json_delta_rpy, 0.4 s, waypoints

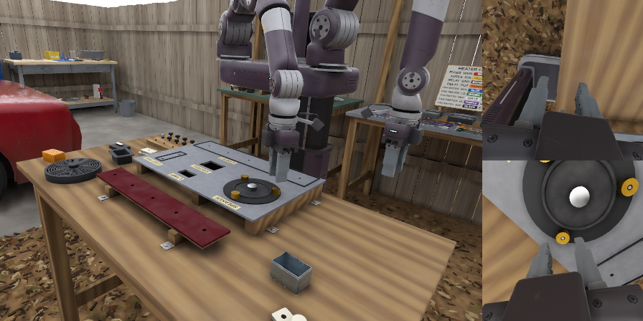R 307 223 109, 0 0 -100, -49 -87 0, 33. L 103 432 133, 0 0 -100, 100 -6 0, 38. Base. Camera 913 643 413, -69 -63 -35, -68 73 5

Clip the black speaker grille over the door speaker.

{"right": {"position": {"x": 0.0, "y": 0.0, "z": 20.0}, "rotation": {"roll": -0.2, "pitch": 0.1, "yaw": 0.5}}, "left": {"position": {"x": 0.0, "y": 0.2, "z": 0.2}, "rotation": {"roll": 0.1, "pitch": -0.3, "yaw": -0.3}}, "base": {"forward": 0.1, "left": 0.0, "turn_left": 0.0}}
